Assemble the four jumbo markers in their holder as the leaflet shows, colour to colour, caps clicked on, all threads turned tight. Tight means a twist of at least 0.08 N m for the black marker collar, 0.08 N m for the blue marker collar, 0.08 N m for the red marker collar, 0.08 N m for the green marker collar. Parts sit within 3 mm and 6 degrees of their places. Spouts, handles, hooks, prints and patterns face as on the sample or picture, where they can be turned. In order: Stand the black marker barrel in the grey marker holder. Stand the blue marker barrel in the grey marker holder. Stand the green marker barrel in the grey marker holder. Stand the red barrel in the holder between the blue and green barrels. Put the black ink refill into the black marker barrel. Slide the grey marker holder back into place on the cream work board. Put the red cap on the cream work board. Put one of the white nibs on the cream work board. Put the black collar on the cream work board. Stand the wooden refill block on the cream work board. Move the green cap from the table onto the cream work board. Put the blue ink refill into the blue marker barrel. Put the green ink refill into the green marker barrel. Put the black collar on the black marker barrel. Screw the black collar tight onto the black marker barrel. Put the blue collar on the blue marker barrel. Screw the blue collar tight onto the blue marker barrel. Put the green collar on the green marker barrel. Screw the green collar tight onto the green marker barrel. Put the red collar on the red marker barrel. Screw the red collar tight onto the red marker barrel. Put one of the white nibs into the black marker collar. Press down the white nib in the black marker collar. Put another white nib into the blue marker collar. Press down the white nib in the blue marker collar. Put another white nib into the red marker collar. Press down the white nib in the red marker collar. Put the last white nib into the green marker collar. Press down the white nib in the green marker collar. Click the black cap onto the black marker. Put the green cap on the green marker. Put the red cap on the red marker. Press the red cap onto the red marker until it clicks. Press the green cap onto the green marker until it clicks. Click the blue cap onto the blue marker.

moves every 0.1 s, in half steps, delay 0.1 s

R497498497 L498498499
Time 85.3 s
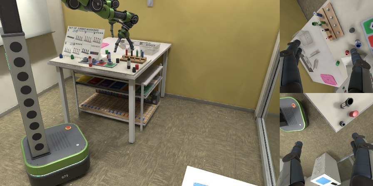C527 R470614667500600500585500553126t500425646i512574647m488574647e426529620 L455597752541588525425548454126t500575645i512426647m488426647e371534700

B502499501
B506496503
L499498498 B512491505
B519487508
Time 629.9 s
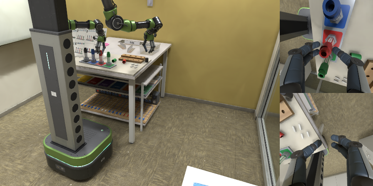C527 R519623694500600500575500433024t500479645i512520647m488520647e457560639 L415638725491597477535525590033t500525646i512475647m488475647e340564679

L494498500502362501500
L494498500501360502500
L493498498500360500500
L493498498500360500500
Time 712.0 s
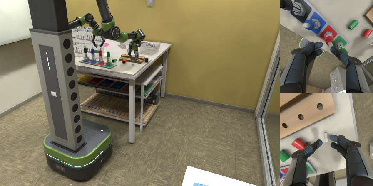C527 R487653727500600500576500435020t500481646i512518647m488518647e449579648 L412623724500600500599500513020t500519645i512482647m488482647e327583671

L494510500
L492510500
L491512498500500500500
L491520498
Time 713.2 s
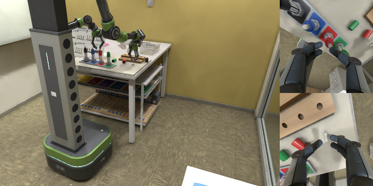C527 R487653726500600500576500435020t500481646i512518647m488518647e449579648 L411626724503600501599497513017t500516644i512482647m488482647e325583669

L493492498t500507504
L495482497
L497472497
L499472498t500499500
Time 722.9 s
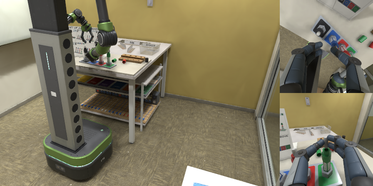C527 R432627712564500577577492436006t500487646i512510647m488510647e450578598 L386617739500600500599500513021t500520646i512482647m488482647e327582664

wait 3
R502504499504500501500
R502510499509500504500
R502512499
R499510498
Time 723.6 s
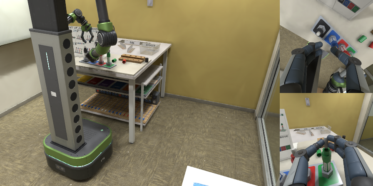C527 R432627712564499577577494436006t500487646i512510647m488510647e449578598 L386617739500600500599500513021t500520646i512482647m488482647e327582664

R499508498
R499508498
R499508498
hold
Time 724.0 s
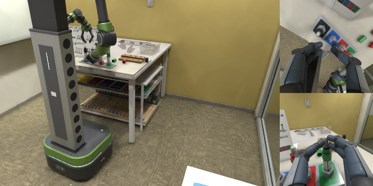C527 R432629712564498577577496436006t500487646i512510647m488510647e448578600 L386617739500600500599500513021t500520646i512482647m488482647e327582664

R498504501
hold
hold
hold
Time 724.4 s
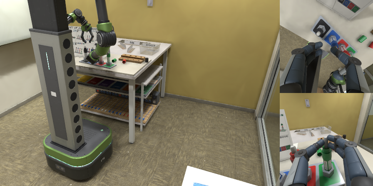C527 R432629712564498577577496436006t500487646i512510647m488510647e448579600 L386617739500600500599500513021t500520646i512482647m488482647e327582664

Rt500504498i500495498m500496498
Rt500501500i500498500m500499500
Rt500499500i500501500m500501500
Rt500498500i500502500m500502500
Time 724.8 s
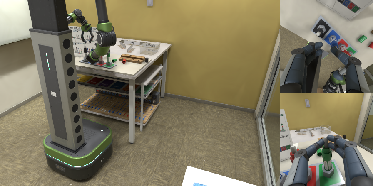C527 R432630712564498577577496436008t500486646i512511647m488511647e448579600 L386617739500600500599500513021t500520646i512482647m488482647e327582664

Rt500497500i500504500m500503500
Rt500496500i500505500m500504500
Rt500494500i500508500m500509500
Rm500510500
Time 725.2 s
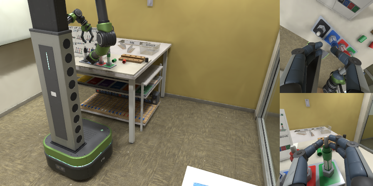C527 R432630712564498577577496436014t500483646i512515647m488513647e448579600 L386617739500600500599500513021t500520646i512482647m488482647e327582664

Rm500510500
R499498498m500503500
Rm500499500
hold
R499498498
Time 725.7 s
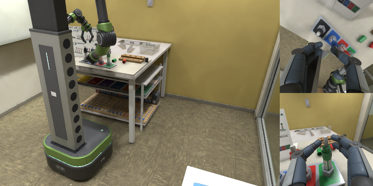C527 R432630712564498577577496436025t500479646i512520647m488522647e448579600 L386617739500600500599500513021t500520646i512482647m488482647e327582664

hold
R497496497
R493492491
R490486486
R486476481
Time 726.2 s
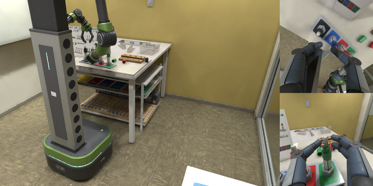C527 R432629711564498577577496436025t500479646i512520647m488520647e449578600 L386617739500600500599500513021t500520646i512482647m488482647e327582664

R486468481
R489472484
hold
hold
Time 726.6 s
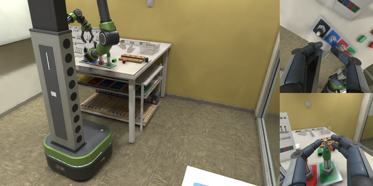C527 R430625709564498577577496436025t500479646i512520647m488520647e453577599 L386617739500600500599500513021t500520646i512482647m488482647e327582664

hold
hold
R510476508507504502500t500492500i500507500m500507500
R524452518513510503500t500487500i500513500m500513500
R541424528520516505500
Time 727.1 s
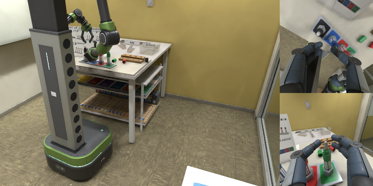C527 R431623709565497576576498435030t500476646i512523647m488523647e453577599 L386617739500600500599500513021t500520646i512482647m488482647e327582664

R557410534524522506500
R578408536523524508500
R595414536520526511500
R611438536513526517500
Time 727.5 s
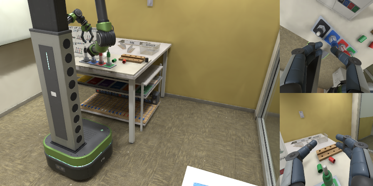C527 R441609715573491567568509427050t500466646i512533647m488533647e448577596 L386617739500600500599500513021t500520646i512482647m488482647e327582664

R622466535504524524500
R615502535494518533500
R602532532488510539500
R581550532485504544500
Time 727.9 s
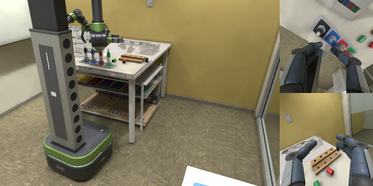C527 R460604720582501557556519419050t500466646i512533647m488533647e437578594 L386617739500600500599500513021t500520646i512482647m488482647e327582664

R565558532486498547500 L503500497
R549558534489496549500 L520498488500502500500
R541556534489494549500 L543498476500504500500
R537554536489496549500 L572494461500508500500
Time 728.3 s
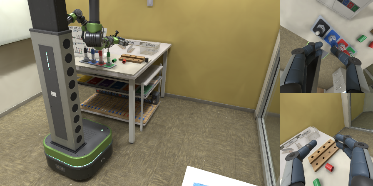C527 R471614726578526557551527418050t500466646i512533647m488533647e430579597 L387617738500600500599500513021t500520646i512482647m488482647e327582664

R535548538489496549500 L596490449500510500500
R535544538490498546500 L609486443500512500500
R537540537489500544500 L614486440500512500500
R544538538487502543500 L617486437500512500500
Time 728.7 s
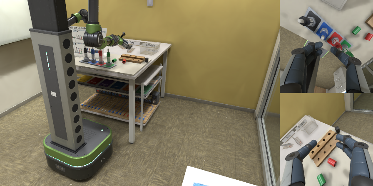C527 R477623732566549556544536417050t500466646i512533647m488533647e427581604 L402616730499600500600501507021t500520646i512482647m488482647e327583668

R552536538483506544500 L623488435499514498500
R562538537483510544500 L623494435499516498500
R572536536481516543500 L619502436499516498500
R578538535480518541500 L595518447499514498500
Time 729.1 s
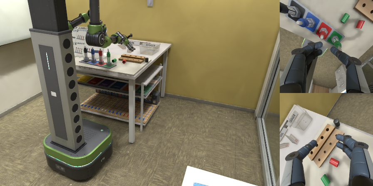C527 R485630739553568550532538413050t500466646i512533647m488533647e428583615 L422614720499600500600501499021t500520646i512482647m488482647e333583676

R584536533478522539500 L563534464498512499500
R587534528478522539500 L530534481
R586534526477524537500
R582534525477524535500
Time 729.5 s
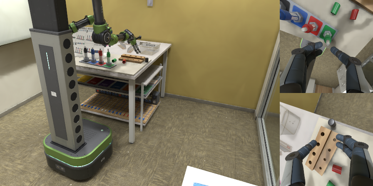C527 R499637744541584535513533406050t500466646i512533647m488533647e435583631 L433619714499600500600501493021t500520646i512482647m488482647e340583679

R579536522475524536500
R572536520475522536500
R565534517475520536500 L498500499
R552532515475518536500
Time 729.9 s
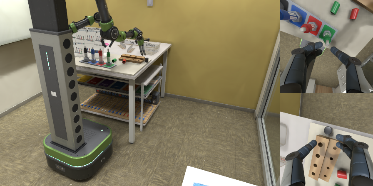C527 R512643747525595518495520402050t500466646i512533647m488533647e447580647 L433620714500600499600500492021t500520646i512482647m488482647e340583679

R541528512475516536500
R526524505478512533500
R515518502483508528500
R506512500488506518500
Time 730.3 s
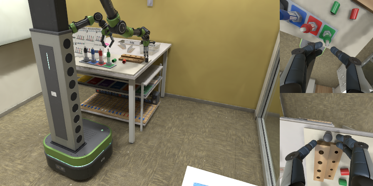C527 R518649748506600504484505401050t500466646i512533647m488533647e459572661 L433620714500600499600500492021t500520646i512482647m488482647e339583678

hold
hold
R498498499499500502500
hold
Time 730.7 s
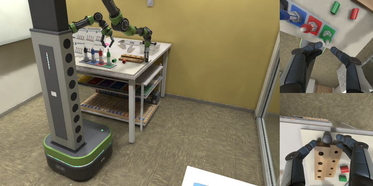C527 R519650748500600500481500402050t500466646i512533647m488533647e464568666 L433620714500600499600500492021t500520646i512482647m488482647e339583678

hold
R498498499
L494500502
L481502505502500499500
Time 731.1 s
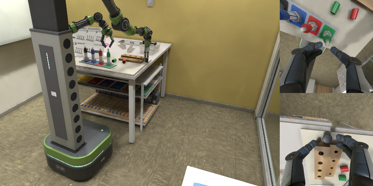C527 R519650748500600500482500402050t500466646i512533647m488533647e464567667 L433620714500600499600500492021t500520646i512482647m488482647e339583678

L470506510
L473510507
L483512505
L494510500
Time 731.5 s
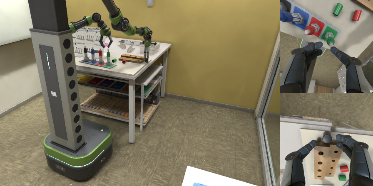C527 R518650748500600500482500402050t500466646i512533647m488533647e464567666 L429621715500600500600500492021t500520646i512482647m488482647e337583677

L498508499
L499504498
L499506496
L497508497
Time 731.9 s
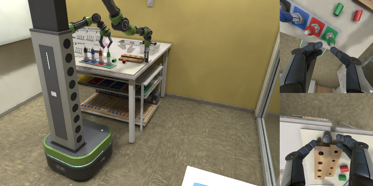C527 R518650748500600500482500402050t500466646i512533647m488533647e464567666 L429622715500600500600500493020t500519645i512482647m488482647e336583677

L497512497
L495518497
L495522497
L493530498
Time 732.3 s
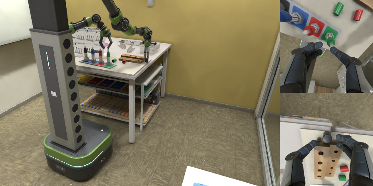C527 R518650748500600500482500402050t500466646i512533647m488533647e464567666 L429623715501600500600499493020t500519645i512482647m488482647e336583677

L493534498
L491536498
L491534498
Lt500503502
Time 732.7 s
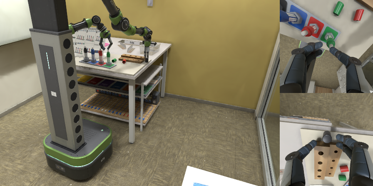C527 R518650748500600500482500402050t500466646i512533647m488533647e464567667 L430626715502600501600498493017t500517644i512482647m488482647e335583676

L489530497t500505503
L489522497t500506504
L491512498
L491500498t500507505
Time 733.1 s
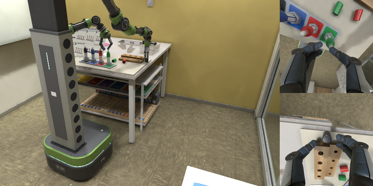C527 R518650748500600500482500402050t500466646i512533647m488533647e465567667 L430626715503600500600497493017t500516643i512482647m488482647e335583676

L493490498t500507504
L495478497
L497472497t500504502
L499474498t500499500
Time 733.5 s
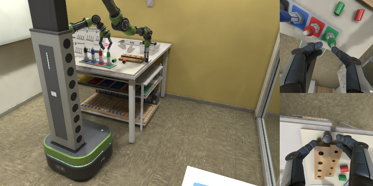C527 R518650748500600500482499402050t500466646i512533647m488533647e464567667 L429624715501600500600499493024t500523648i512482647m488482647e335584677

Lt500497498
Lt500496498
Lt500497498
hold
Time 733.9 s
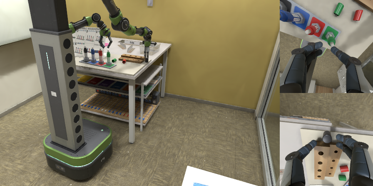C527 R518650748500600500482500402050t500466646i512533647m488533647e464567666 L429621715500600500600500492021t500520646i512482647m488482647e336583677

Rt500502500i500497500m500498500 L498498499t500500499i500499500m500499500
R498508499t500506500i500494500m500495500 L496486499500498500500t500509500i500491500m500490500
R498522499 L490468501500496500500t500515500i500485500m500485500
R497534497t500506500i500494500m500495500 L467454509500490500500
R498540499t500506500i500493500m500494500 L437448519500484500500
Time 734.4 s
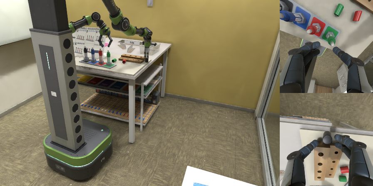C527 R518652748499600500482500402041t500471646i512528647m488529647e465567667 L428619715500600500600500494039t500529646i512473647m488473647e336583677

R498536499t500506500i500494500 L407456530500480500500
R498526499501500498500t500506500i500493500m500495500 L386468538500480500500
Rt500506500i500493500m500494500 L372480541500480500500
Rt500506500i500493500m500494500 L369490542500482500500
